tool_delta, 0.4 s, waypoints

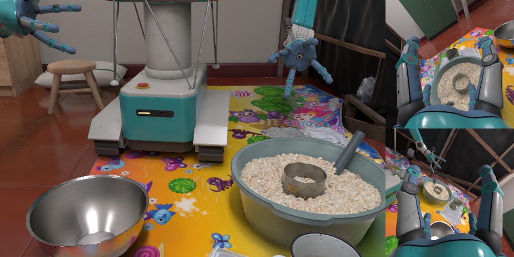R -266 51 724, 100 7 0, -2 21 -98, 126, tips 0 -73 123, 72 0 123, 0 72 123, -72 0 123. L 258 175 785, -24 22 -95, -94 -31 16, 126, tips 0 73 123, 73 0 123, 0 -73 123, -73 0 123. Camera 520, 0 39 92, 100 0 0

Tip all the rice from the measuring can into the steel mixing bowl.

R492497462 L433496545499461535500
